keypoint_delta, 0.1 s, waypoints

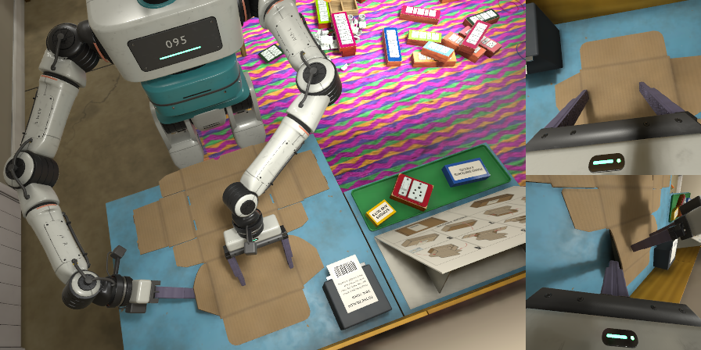R -255 876 113, 70 71 5, 71 -69 -10, 0. L -72 899 170, 14 90 -41, -95 0 -32, 120. Base. Camera 917, -8 89 45, 100 9 0

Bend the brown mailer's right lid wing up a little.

R461491490498502500504495499 L498512500497501504498502503 B500500500
